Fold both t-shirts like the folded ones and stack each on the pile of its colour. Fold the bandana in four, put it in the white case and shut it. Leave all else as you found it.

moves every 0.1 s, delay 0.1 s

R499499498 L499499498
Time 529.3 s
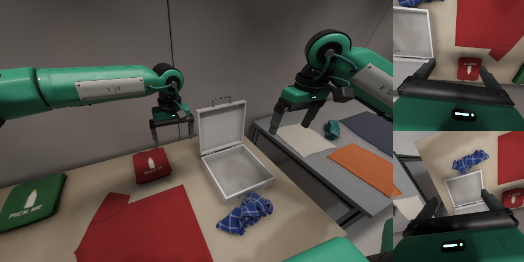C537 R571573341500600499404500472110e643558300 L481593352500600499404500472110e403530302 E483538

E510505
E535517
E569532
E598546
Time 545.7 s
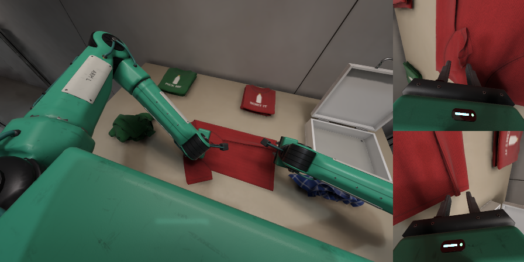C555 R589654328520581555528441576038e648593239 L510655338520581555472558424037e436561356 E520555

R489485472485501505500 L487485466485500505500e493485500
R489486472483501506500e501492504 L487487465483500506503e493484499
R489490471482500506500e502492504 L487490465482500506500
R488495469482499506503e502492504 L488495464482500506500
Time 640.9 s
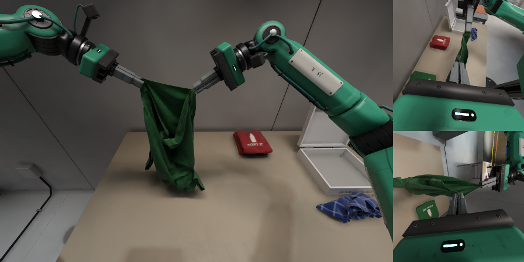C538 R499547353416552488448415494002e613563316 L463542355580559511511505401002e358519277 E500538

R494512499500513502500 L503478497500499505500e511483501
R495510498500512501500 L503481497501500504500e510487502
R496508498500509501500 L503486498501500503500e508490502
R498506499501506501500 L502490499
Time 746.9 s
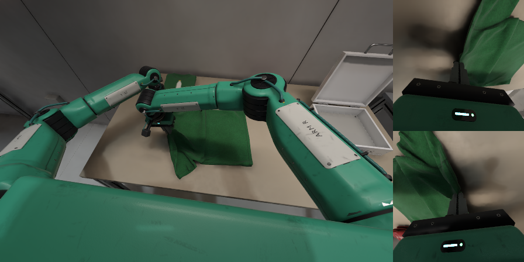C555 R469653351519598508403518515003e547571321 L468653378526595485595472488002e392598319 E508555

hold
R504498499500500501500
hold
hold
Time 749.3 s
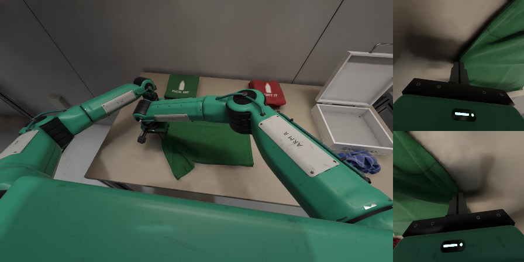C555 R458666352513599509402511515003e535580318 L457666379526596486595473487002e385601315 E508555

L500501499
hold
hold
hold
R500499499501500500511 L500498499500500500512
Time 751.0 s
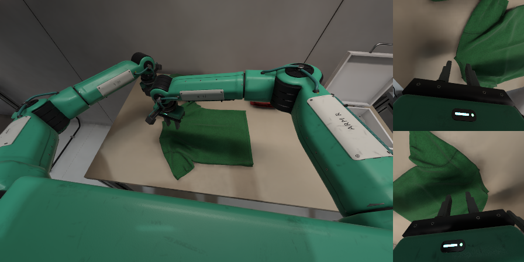C555 R477639351502600505410500543035e564565324 L457643388514599493585485449035e387590322 E508555

R547486499497518501500 L513489510505517502500
R547489499498518501500 L512491510504517502500
R547492500498518501500 L513493510504517502500
R546495501499518500500 L514495511504517502500
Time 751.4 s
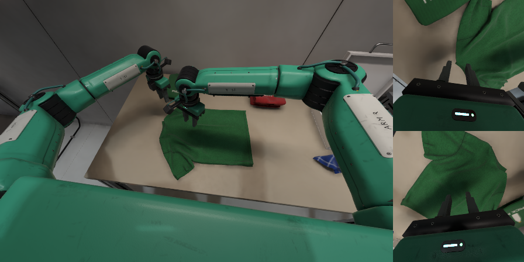C555 R497634351500600501424500565035e584562322 L462638392510599497569491428035e392587326 E508555

R546497503499518500500 L515498511503518502500
R547499506500518500500 L515499511502518502500
R547500508500518500500 L516498511501517502500
R547500511500518500500 L516499511501516502500
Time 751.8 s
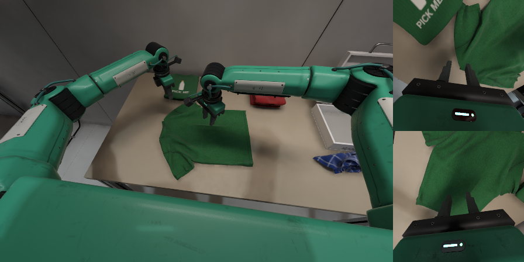C555 R516632352500600500444500583035e601561316 L468638397507600499548496413035e399585331 E508555

R547500513500518500500 L516499511502516502500
R546501515500518500500 L515499511502516502500
R544502516500518500500 L516498511501516502500
R544502518500517500500 L516498511501515502500
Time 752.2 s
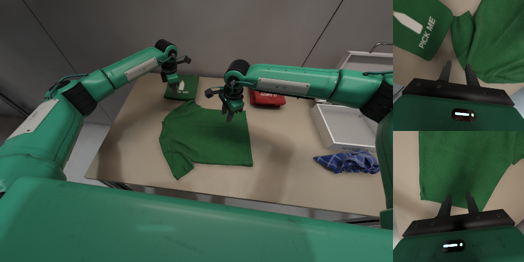C555 R536633358500600500468500595035e614561309 L474638402504600500526499403035e407583335 E508555

R543503519500517500500 L516499510501515502500
R543504520500517500500 L515499510501514502500
R542505520500516499500 L515499510501514501500
R538505518500514499500 L514499509500512501500
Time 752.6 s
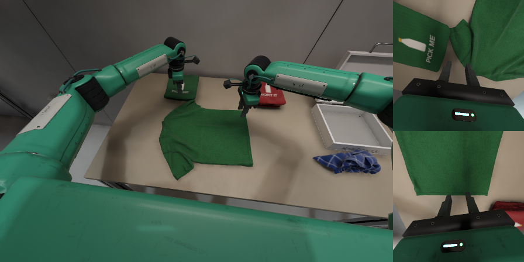C555 R554635366500600500493500600035e622562304 L481637407501600500504500400035e417581338 E508555

R532504516500512500500 L512499507500510501500
R524503513501510500500 L509498505501508500500
R516502509501507500500 L506498503501506500500
R507501503
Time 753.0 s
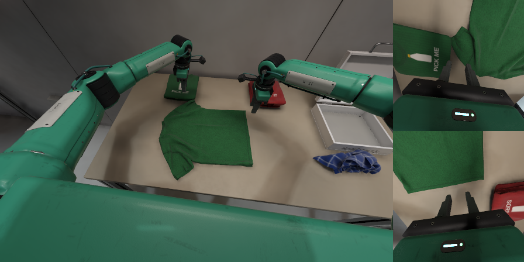C555 R568637373500600500512500599035e625564301 L486637411500600500488500401035e424579340 E508555

R502499500
R500499499500500499500
hold
hold
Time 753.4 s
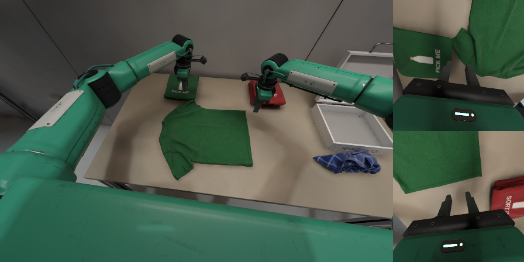C555 R570637374500600500514500599035e626564301 L487637412500600500486500401035e426579340 E508555

hold
R498499499 L499499499
R497499499 L498499499
hold
L499499498
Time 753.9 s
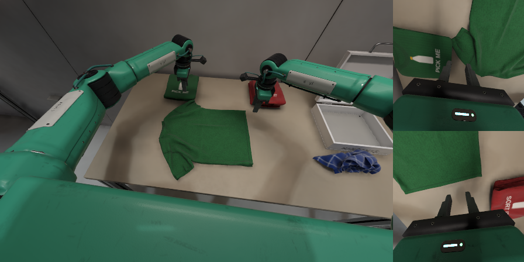C555 R570637374500600500514500599035e625564301 L487637412500600500486500401035e426579340 E508555

hold
hold
R499504503 L500505498
R499511509500499500500 L500512497
R498519515500498500500 L501521495
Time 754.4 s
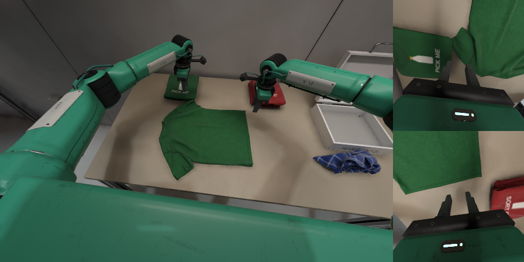C555 R570638375500600500514500599035e625564302 L487638411500600500486500401035e425580340 E508555

R498525520 L502526495
R497527522501498500500 L502529494
R498526522 L501527494
R498523520501498500500 L501525494500500500500
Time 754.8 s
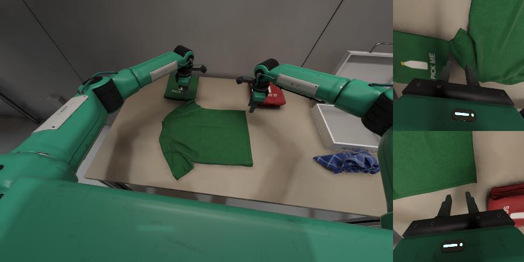C555 R569648383500600500512500599035e617570306 L488649410500600500486500401035e427584339 E508555

R498520516 L501521495
R499515512500499500500 L501516496
R499511508 L501511496
R499507505 L500507497
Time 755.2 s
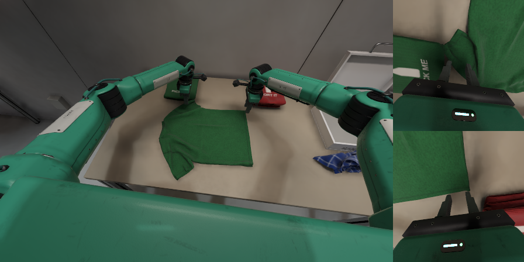C555 R569657391500600499510501600035e609576310 L488659408500600500486500401035e428589337 E508555

R500506502 L500506498
R500509500 L500507499
R499513500 L500510499
R499515501 L500512499
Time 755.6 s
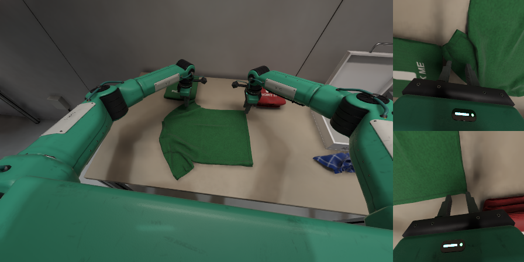C555 R569661392500600500509500600035e606578311 L489662408500600500486500401035e429590337 E508555

R500514501 L499513498
R500512499 L499511499500500500500
R499510498 L500509499
R500507499 L500507498
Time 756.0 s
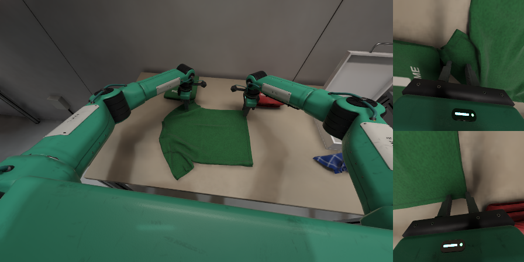C555 R568668393500600499509501600035e603581312 L488668408500600500486500401035e431593336 E508555

R500505499 L499506498
R500502499501500500497 L499503498500500500497
L499503498500500500496
hold
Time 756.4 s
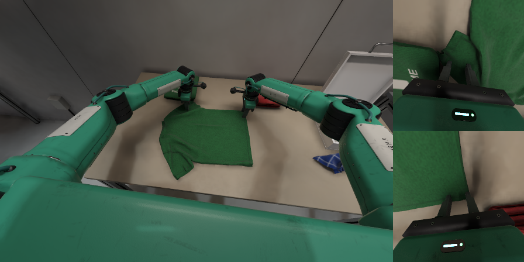C555 R568670393500600500509500600032e603583312 L489670408500600500486500401032e431594336 E508555

L500503499499500500503
hold
hold
L499503498
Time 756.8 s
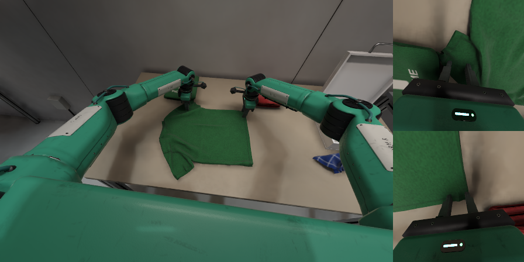C555 R568670394500600500509500600032e603583312 L489670408500600500486500401034e432594337 E508555

hold
hold
R500501498500500500497 L499503497499500501495
R500501497500500500492 L499503497499500501490
R500501497 L499503496
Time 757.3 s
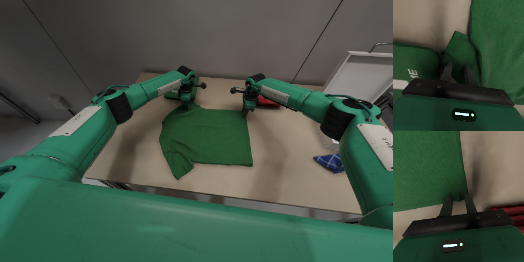C555 R568670393500600500509500600024e603583312 L489670408500600500486500401024e432594336 E508555

R500501496500500500495 L499503495500500500495
hold
R500501496500500500495 L499503496499500500495
R500502496 L499503495
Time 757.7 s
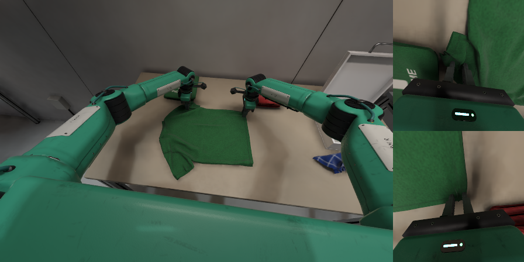C555 R568670392500600500509500600014e604583312 L489670407500600501486501401015e431594336 E508555

R500501496500500500496 L499503495499500500495
R500501496 L498503495
R500502496500500500497 L498503496499500500497
R500501496 L498503496
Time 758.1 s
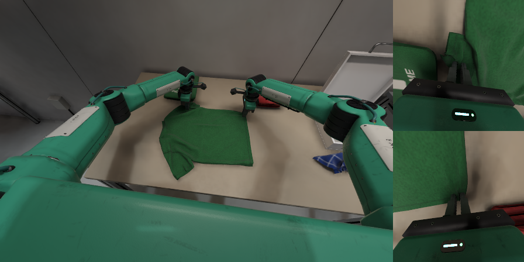C555 R568670392499600500509500600006e605583311 L488669406500600500486500401006e430594336 E508555

R500501496500500500495 L499503496
R500501496 L499503495
R500501496
hold
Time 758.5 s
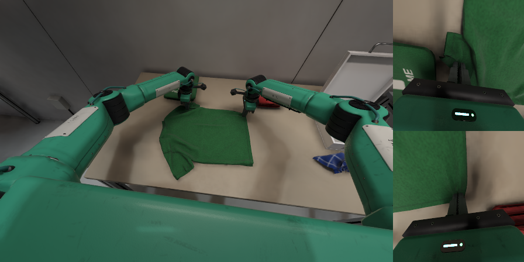C555 R568670391499600501509499600002e606582311 L488669405500600500486500401006e429594336 E508555

L498503497
hold
hold
hold
R500498498501500499500 L499497497502500500500
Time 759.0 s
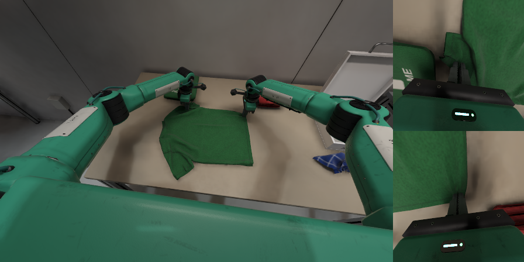C555 R568670390499600501509499600002e606582310 L488669405501600500486500401006e428594336 E508555

R499494497503500499500e504494500 L499490496504500500500
R499489496506500499500 L498481494506500500495
R499484495508500499500 L497473492508499499500
R500484492509500499500 L497472487509499498500
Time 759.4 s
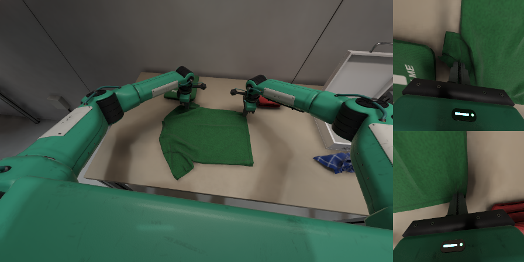C555 R568668389501600505509495599002e609579309 L488666404501600505486505401003e423593335 E508555

R499486490509500499500 L496475483509499498500e472498493
R499489489508500499500 L495479480509499499500
R499489489508500499500 L495483479508499499500
R499491488508500499500 L495486477508500499500
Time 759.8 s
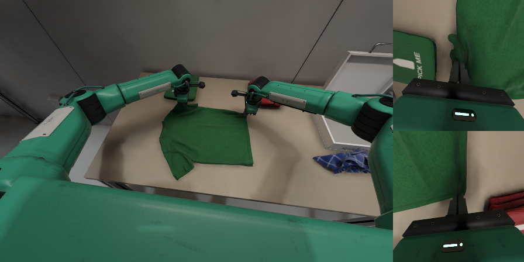C555 R568662386503598518509482598002e618575305 L486656398503598519488519403003e409591333 E508555

R499493486508500499500 L494489475508500499500
R498496485508500499500 L493493473509499499500
R499497485508500499500 L493496473509499499500
R499499485508500499500 L494500473508499498500
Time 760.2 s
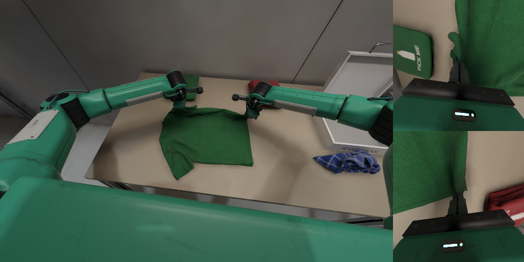C555 R567660381504596529509471595002e624573301 L484651387504595531489531406003e398591328 E508555

R499500486509500499500 L494502473508500498500
R499502486509500499500 L494506474509500499500
R498504487509500499500 L494510475509499499500
R499506488509500499500 L495515478510499498500
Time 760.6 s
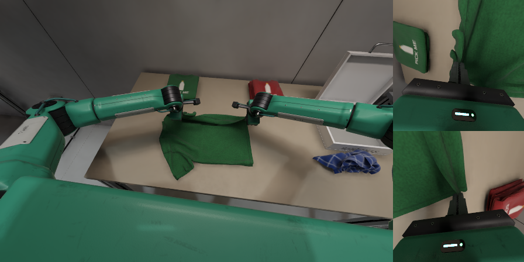C555 R567660375506591541508459591002e629574296 L481652377506590543490543410003e389594323 E508555

R499508489509500499500 L495517481510499498500
R499509492509500499500 L496519486509500499500
R500508495509500499500 L498518490509500499500
R500507497507500499500 L499515494507500499500
